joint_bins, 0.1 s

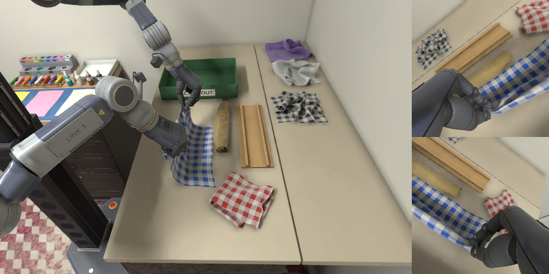R joints 53 52 -90 106 39 -77 52, 452 -126 136, -21 14 -97, 98 5 -21, 0, tips 15 37 125, 25 49 125, 7 53 126, -10 43 57, -22 42 51. L joints 43 70 -104 99 48 -61 65, 475 97 118, -20 -12 -97, -98 10 19, 0, tips 15 -36 126, 25 -48 125, 5 -49 125, -10 -43 56, -22 -42 51. Torso joints 784. Base. Camera 602 -599 641, -8 71 -70, 100 4 -7

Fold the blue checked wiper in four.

132 125 123 129 126 129 127 0 128 128 128 128 128 128 128 128 128 128 128 128 128 128 128 129 126 126 128 131 128 126 0 128 128 128 128 128 128 128 128 128 128 128 128 128 128 128 128 128 128 128
